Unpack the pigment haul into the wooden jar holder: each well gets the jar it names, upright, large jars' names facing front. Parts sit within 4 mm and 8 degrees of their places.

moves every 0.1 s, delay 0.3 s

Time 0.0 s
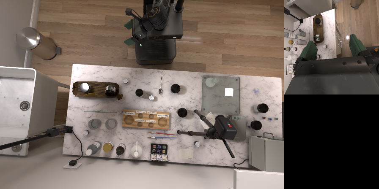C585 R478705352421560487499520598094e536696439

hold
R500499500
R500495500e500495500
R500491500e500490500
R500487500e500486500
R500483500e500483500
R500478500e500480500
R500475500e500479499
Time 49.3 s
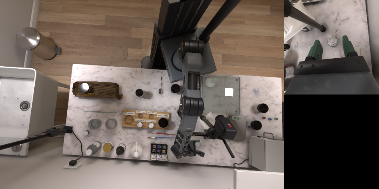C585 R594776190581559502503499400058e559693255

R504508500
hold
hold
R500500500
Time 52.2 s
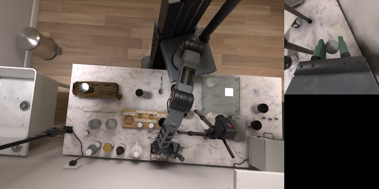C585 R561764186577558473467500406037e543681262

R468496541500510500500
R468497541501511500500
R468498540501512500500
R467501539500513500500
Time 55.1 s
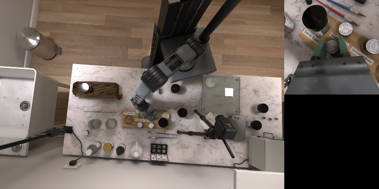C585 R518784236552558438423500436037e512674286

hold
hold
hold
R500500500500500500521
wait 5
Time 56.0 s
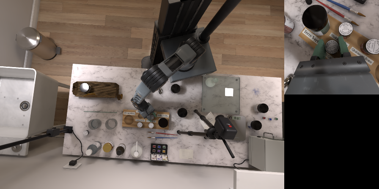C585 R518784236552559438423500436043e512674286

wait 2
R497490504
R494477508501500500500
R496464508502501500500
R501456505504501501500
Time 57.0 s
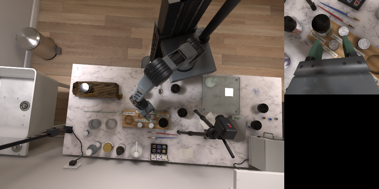C585 R516770239550561439422501437058e517661292

R522453497505506501500
R523453497504507501500
R524454498502507500500
R525454499501507500500
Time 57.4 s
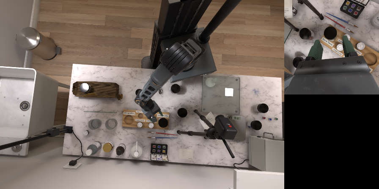C585 R524749239546568442419505442058e534644300

R526455500501508501500
R527456502500508502500
R528458504499508502500
R527461504498507502500
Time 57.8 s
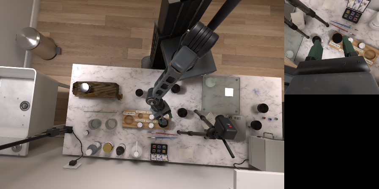C585 R534728238538571441413507451058e552633315

R522467504498506502500
R517474504498505502500
R510485502
hold
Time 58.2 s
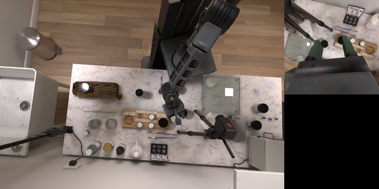C585 R546710239528571436407503462058e567630334

hold
hold
hold
B497500505
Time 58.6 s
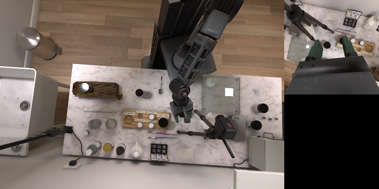C585 R551703240524571433406500467058e571631343

B492500512
B486500520
B480500527
B475499534
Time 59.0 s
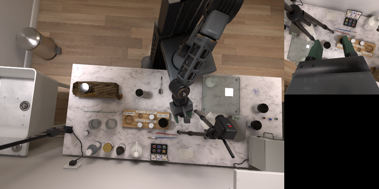C585 R551703240525571434406501466058e571631343

R501500501 B470499540
B466499546
B462499553
B458498561
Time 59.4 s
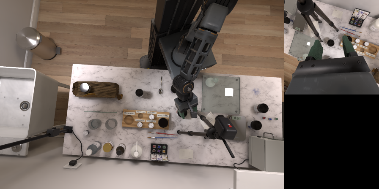C585 R559703248531571436410501457058e569631352

B454498567
B452498571
B450497575
R500500500 B448497580
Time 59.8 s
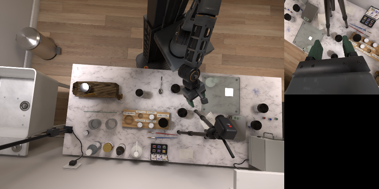C585 R571703264542571443419501442058e563631368

B448497580
B447497581
B448497582
B449497580
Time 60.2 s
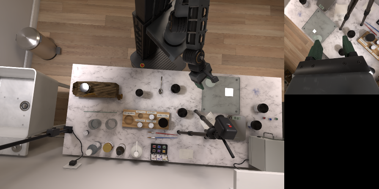C585 R582703289554571454434501425058e550631389

B451497578
B453497573
B456497568
B460497562
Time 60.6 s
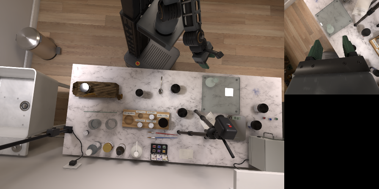C585 R587703317563571468454500411058e532631406

B464498556
B468498548
R500500499 B473498541
B479499533
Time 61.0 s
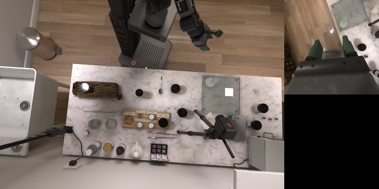C585 R587703342569570482474500403058e514631417

B484499523
B490499516
R500500499 B495499509
R500500499 B496499500
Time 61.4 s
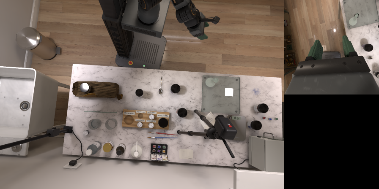C585 R583703357570570491487501401058e502631421

B490499492
B481500481
B472500469
B464501458
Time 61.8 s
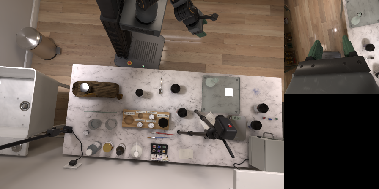C585 R582703359570571493489501401058e498631422

R499500499 B457502449
B450503441
B443503437
B438504433
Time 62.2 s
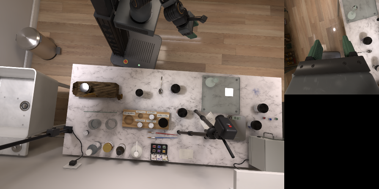C585 R567703356570571488483501401058e488631424

R499499501 B435505429
B432506426
B430506427
B429506428
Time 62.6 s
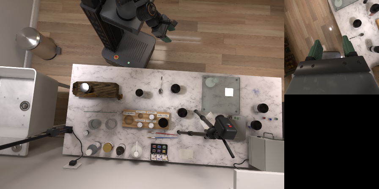C585 R532703350567571476466501406058e466631431

B430506430
B432506433
B435505438
B439505442
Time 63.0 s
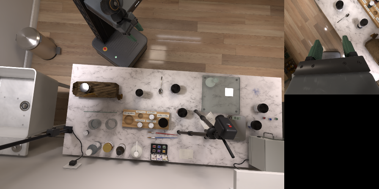C585 R488703352560571462446501416058e442631446

B445504447
B451503454
B458503461
B465503466
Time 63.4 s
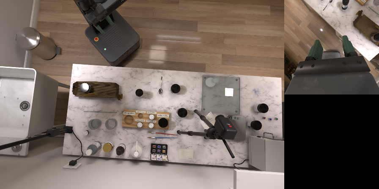C585 R448703363551570451430501428058e421631464

B473502476
R502501499 B482502487
B491501494
B500501495
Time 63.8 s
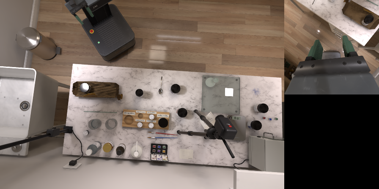C585 R422703374544570444421501438058e410631478

B510501487
B519501472
B527500455
R499500499 B535499441
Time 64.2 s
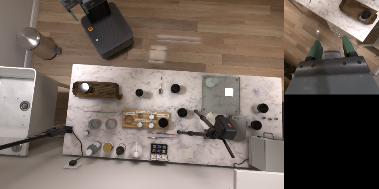C585 R418703378543570443420501440058e408631482

B542498432
B548497425
B552496420
B555495416
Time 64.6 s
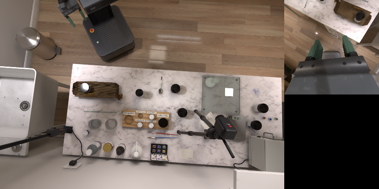C585 R413703367537570440415501448058e413631471

B557495415
B556495418
B555495421
B551495426
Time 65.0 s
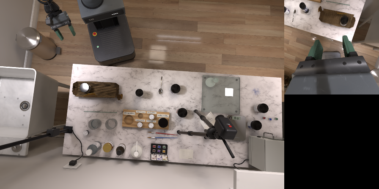C585 R397703347523570433405501468058e419631448

B547495434
B541496445
B533497457
B525497469
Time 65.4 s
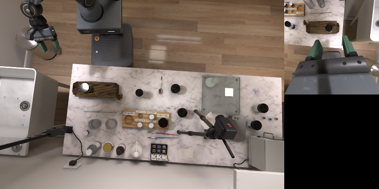C585 R376703329507571430400501490058e421631423

B516498481
R501500500 B508498494
hold
R501499501
